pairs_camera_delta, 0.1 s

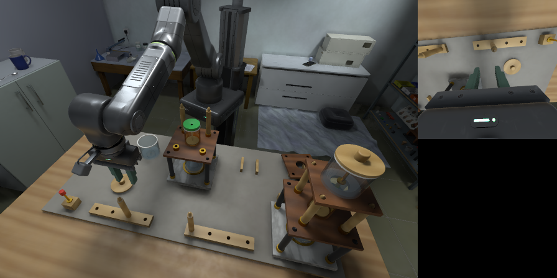R -236 112 547, -2 74 68, -98 -15 14, 34. Base. Camera 655, 2 -74 -67

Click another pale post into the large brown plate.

position x=-24 y=+32 z=-2 rotation rx=-0.3 ry=-0.1 rz=+0.1 | base forward=+0 left=+0 turn_left=+0.0
